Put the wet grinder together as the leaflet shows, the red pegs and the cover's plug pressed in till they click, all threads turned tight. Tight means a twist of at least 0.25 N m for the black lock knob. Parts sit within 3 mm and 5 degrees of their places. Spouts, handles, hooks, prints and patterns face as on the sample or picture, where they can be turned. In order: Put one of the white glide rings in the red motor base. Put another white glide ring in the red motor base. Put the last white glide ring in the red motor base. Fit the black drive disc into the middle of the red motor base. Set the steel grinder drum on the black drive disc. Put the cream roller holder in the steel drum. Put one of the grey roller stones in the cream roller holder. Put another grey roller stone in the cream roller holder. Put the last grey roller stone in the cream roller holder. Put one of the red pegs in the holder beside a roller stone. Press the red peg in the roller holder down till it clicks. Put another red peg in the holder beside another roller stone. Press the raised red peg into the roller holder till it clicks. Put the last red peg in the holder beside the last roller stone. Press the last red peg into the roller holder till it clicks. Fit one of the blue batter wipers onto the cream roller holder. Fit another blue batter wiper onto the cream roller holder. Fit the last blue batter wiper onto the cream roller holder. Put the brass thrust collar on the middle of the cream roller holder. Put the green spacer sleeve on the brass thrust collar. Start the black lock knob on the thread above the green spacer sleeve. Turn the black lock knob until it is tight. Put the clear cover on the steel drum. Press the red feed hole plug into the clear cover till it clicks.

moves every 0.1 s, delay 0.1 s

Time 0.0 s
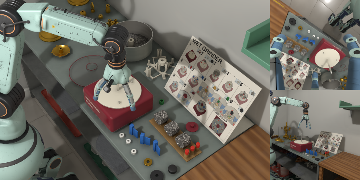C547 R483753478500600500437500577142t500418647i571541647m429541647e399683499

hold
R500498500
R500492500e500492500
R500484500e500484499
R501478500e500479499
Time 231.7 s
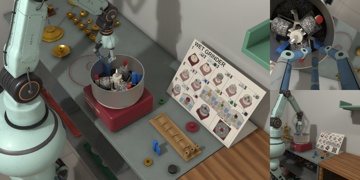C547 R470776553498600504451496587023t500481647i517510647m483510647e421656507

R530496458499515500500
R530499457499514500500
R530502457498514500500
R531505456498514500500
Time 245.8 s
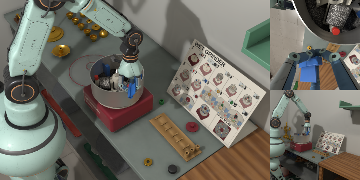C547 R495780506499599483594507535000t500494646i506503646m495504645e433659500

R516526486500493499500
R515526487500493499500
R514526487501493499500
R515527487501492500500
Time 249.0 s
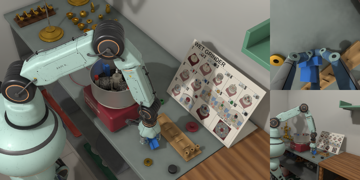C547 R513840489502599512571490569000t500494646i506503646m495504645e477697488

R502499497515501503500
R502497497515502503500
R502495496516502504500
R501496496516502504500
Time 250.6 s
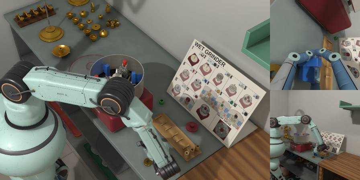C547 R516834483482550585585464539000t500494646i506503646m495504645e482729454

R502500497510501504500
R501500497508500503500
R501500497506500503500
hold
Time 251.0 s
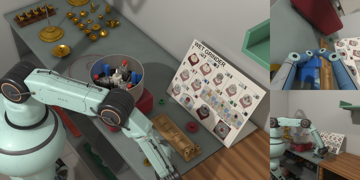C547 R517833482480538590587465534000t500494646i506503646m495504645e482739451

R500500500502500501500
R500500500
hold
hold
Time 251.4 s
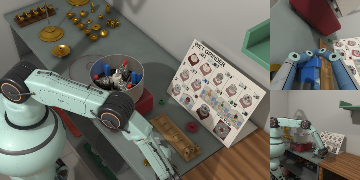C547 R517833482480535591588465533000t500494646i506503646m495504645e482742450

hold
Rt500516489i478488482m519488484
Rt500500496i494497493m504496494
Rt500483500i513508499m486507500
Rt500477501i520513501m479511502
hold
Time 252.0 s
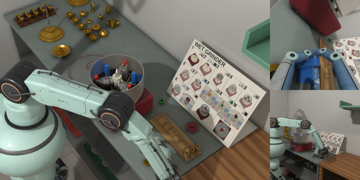C547 R517833482480535591588465533002t500489644i508503644m493504643e482742450

Ri511507502
hold
hold
hold
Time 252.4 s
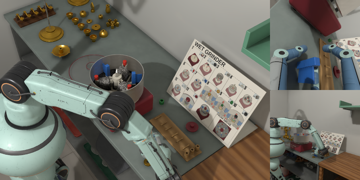C547 R517833482480535591588465533044t500470646i526515647m474515647e482742450

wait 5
R500492500t500504500i495497500m504498500
R500483500
R500477500499500499500t500504501m504498500
R500477500497499498500t500501500i497498499m503499499
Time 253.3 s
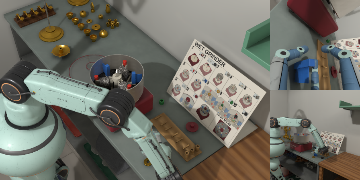C547 R517828482480535591588465533036t500473646i522513647m477513647e482738450

R500483499494498495500t500508497i489494495m511494495
R500491499490496492500t500505498i494497498m505497498
R500495499487495491500t500509497i489494495m510494496
R500496499486494490500t500497502i506503503m495503503
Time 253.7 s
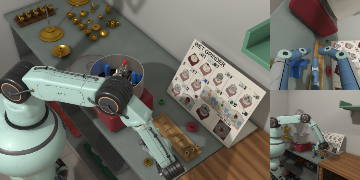C547 R517822481480547586583462540020t500480644i514508644m485509644e481726452

R500496498486494490500
R500495498486494490500
R501495499486494490500i504502501
R501496499486494491500
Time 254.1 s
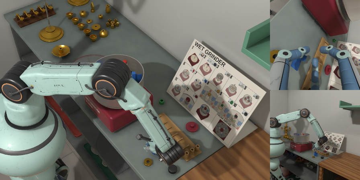C547 R517821480482567572573460556030t500477646i520511647m480512646e479712457

R500496499486494491500
R500496499485494491500
R500496499485493492500
R500496500486493493500
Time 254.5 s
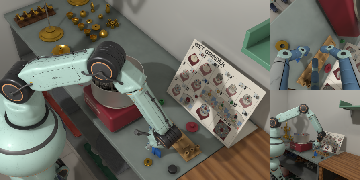C547 R517820479486583554562465570031t500476647i521512647m480512646e476700464

R500496499485493493500
R500497499485492493500
R500497499485492494500
R500497499485492494500
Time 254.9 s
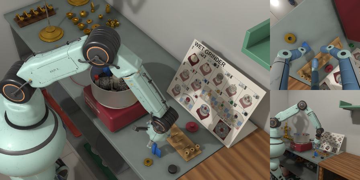C547 R518819478491594533549476583031t500476647i521512647m480512647e472691472

R500496499485492494500
R500496499485492494500
R500497499486492495500
R500499500488494496500
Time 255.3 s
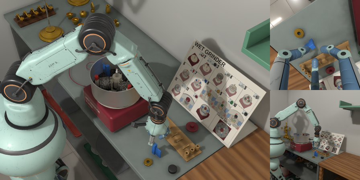C547 R518817477497599510537492592031t500476647i521512647m480512647e469685480

R500503500492496497500
R500507500496498498500
R500506500
hold
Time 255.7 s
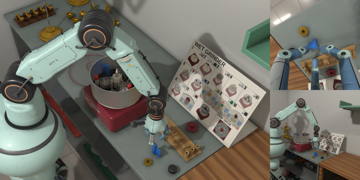C547 R518819477500600500532500595031t500476647i521512647m480512647e468684484

hold
R500509500t500504500i496498500m503498500
R501517500t500505498i493496497m507496497
R501518500t500503500i497498500m503498500
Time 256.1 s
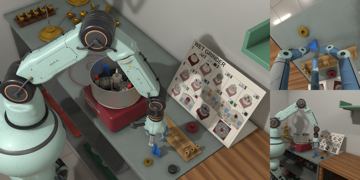C547 R518822477500600500532500595028t500478646i519511647m481511646e469685484

R501516500t500506498i492496497m508495497
R500514500t500500501i501501501m499500501
R499512500t500506498i492496497m507496497
R499508500t500498501i503502502m496502502
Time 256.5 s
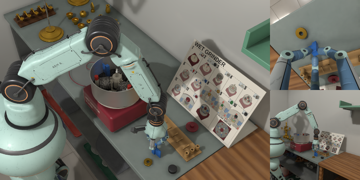C547 R518828477500600500532500595018t500482646i514508645m486508645e473690484

Rt500497501m496502502
Ri505503502m495502502
Ri502501501m498501501
Rt500505500i496498500m504497500
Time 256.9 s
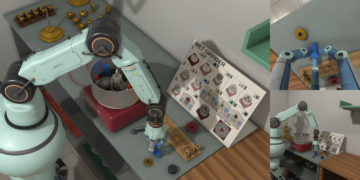C547 R518830477500600500532500595024t500480647i517510647m483510647e473691484

Rt500505500
Rt500505500i495497500m505497500
Rt500499500i495497500m501499500
Rt500504498i496497498m506496497
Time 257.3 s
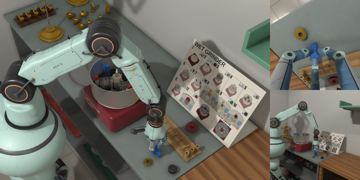C547 R518829477500600500532500595016t500484647i513508647m485509648e473691484

Rt500513494i486492491m516490490
Rt500517492i483490488m521488487
Rt500516492m519488488
hold
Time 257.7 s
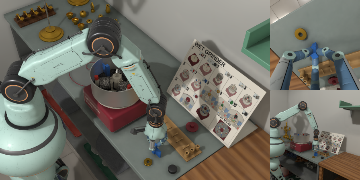C547 R518830477500600500532500595012t500485646i510506646m487508646e473691484

hold
R500491500500501501500
R500481500500502501500
R500468500500507500500
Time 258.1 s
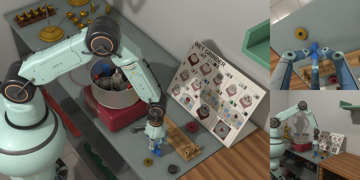C547 R518827477500600500533500594012t500485646i510506646m487508646e473690484

R498459501500512500500
R495453506500514500500m518487488
R489454511499515500500t500517491i482490488m520485486
R483458518499515500500t500519489i480489486m522484484
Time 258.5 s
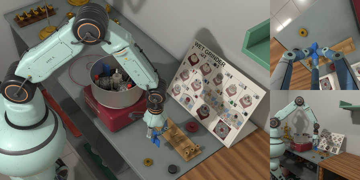C547 R517809478500600500549500587012t500485646i510506645m487508646e464679485

R479462524500515500500t500521488i478487484m525483481
R476463526501515501500
R475464527501515501500m524482481
R475465527500515501500
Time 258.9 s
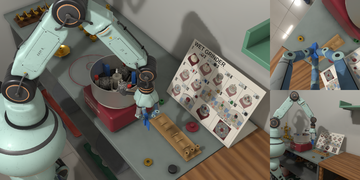C547 R507791489500600500568500573011t500485646i510506645m487508646e449666490

R475465527500515501500
R475465527500515500500
R475464527500515500500
R475465527501515501500
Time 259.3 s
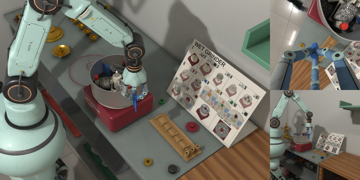C547 R496776501501600499583500556011t500485646i509506645m487508646e431657494

R475466528501515501500
R473473531500515501500
R469482534500516501500
R467492536501516500500
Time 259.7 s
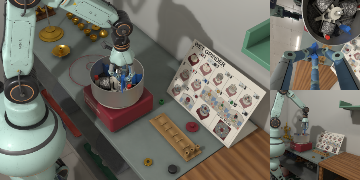C547 R485762514500600499594500535011t500485646i509506645m487508646e415652494

R468502536501515500500
R477516526501513501500
R487527515501511501500i479488485m524481481
R495531504
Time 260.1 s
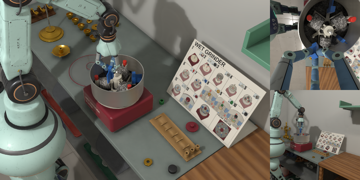C547 R473766527500600499599500514011t500485646i509506645m487508646e409651494

R498529498
R498522496
R498516495t499519490i482489488m521482484
R499507497t499517491i485491490m518483486
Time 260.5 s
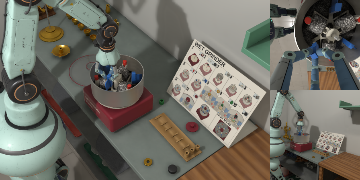C547 R472777526500600500599500511011t500485646i509506645m487507646e416652498

R499502499500500500500t499515492i487492492m517484488
R500500500
Rt499516492
R501501500
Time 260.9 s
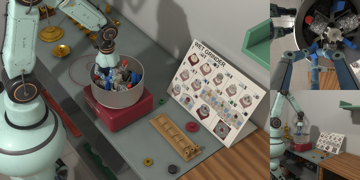C547 R471778526500600500599500511012t500485646i509506645m486507647e416653498

R501506500498498501500
R502512500496496502500
R502514500496497502500
R501513500498498501500
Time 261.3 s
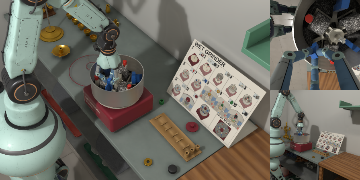C547 R472782525498600496599503515012t500485646i509506645m486507647e420654500

R500512499501499500500
R499511498503500499500t499516491i488492492
R499512499503500499500
R500514500503500499500t499518490i486491491m520483485
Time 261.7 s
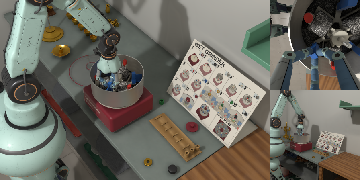C547 R472787525498600498599502516012t500485646i509506645m486507646e424655502

R500516500t499520489i484489489m522482483
R500515500t499522487i481488487m525481481
R500510501t499522487
Rt499521488i482488488m524481481
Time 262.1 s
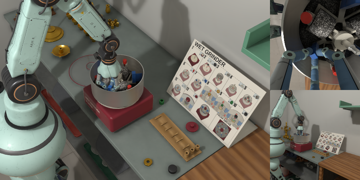C547 R472792525499600500599501516011t500485646i509505645m487507646e427657504

R499502501499501500500t500520489i478487484m526486482
R499499501497502501500
R499498501496503502500
R499497501497503501500
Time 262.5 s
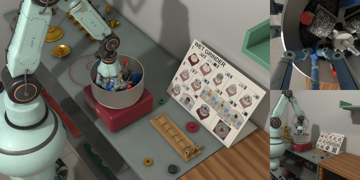C547 R472791525498600497599502514011t500485646i509506645m487508646e427657504

R499498501
Rt500518490i481489486m522485484
R500499500t500514493i485491490m518487488
hold
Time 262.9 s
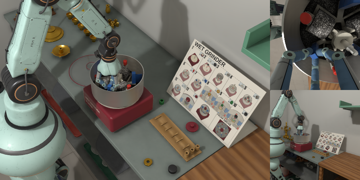C547 R471791526498600495599503512011t500485646i509506645m487508646e427657505

hold
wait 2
R499500500500501501500
R499500500500502501500
R499500500500502500500
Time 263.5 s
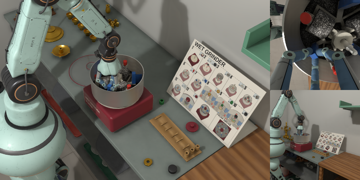C547 R471790526497600495599504511011t500485646i509505645m487508646e427657504

hold
hold
R499500501500501500500
hold
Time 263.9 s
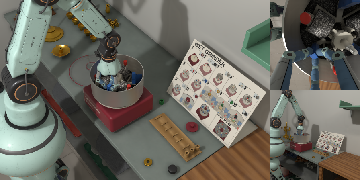C547 R471790526497600495599503510011t500485646i509505645m487508646e427657504

R499500500500501500500m517486488
hold
hold
Rt500511495i488493493m513490492
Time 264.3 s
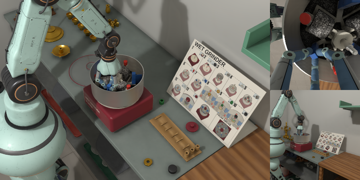C547 R471790526497600495600503508011t500485646i509505645m487508646e427657505

Rt500504499i496498498m505496498
Rt500499500i501501500m499501500
Rt500497500i503502500m498501500
Rm498501499
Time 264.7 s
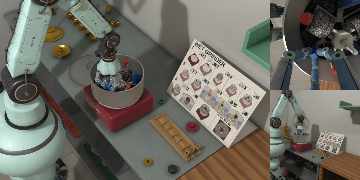C547 R471790526497600495600503508015t500483647i511506645m486509647e427657504

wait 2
Ri501501500m499500500
R500499500i503501501
R500490500i503502501
R500479500i503501501
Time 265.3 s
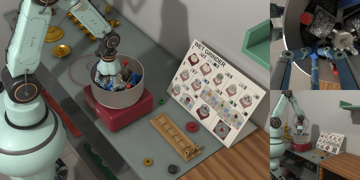C547 R471790526497600495600504508019t500481647i513508645m484509646e427657504

R499469500i502501501
R499463500t500499500
R500468500
R500479500
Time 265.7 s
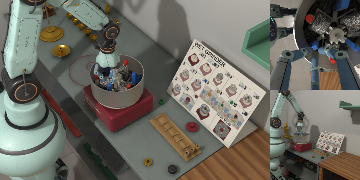C547 R471777526497600495600503508021t500481647i516509647m484509646e418653499

R500490500
hold
hold
hold
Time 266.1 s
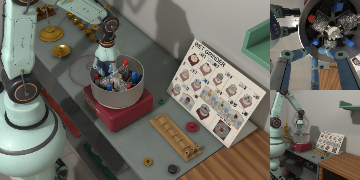C547 R471772526497600495600503508022t500480647i516509647m484509646e414652497

Rt500497501i503502501m497502502
Rt500482505i516509505m484509505
Rt500463505i535520505m465520505
Rt500448500i546527500m454527500
Rt500459496i539523495m461523495
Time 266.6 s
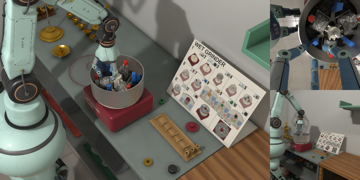C547 R471772526497600495600503508059t500461652i532518652m468518651e414652497

Rt500475494i523513494m477513494
hold
hold
hold
